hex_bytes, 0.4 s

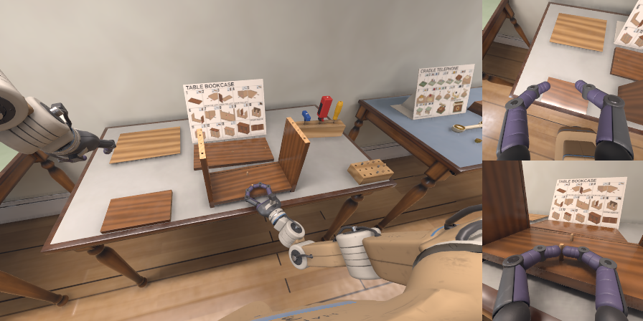R 45 608 481, -51 0 86, 86 0 51, 2, tips 0 -11 130, 0 7 131. L -395 345 379, -31 76 56, 88 0 48, 40, tips 0 29 146, 0 -28 146. Base. Head -24 44. Camera 661, 0 70 72, 100 0 0

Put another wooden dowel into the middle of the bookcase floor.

7D2802805800800800FFF8008008008008008007FE8007FC800800800ADB800800800800800800800800800800800
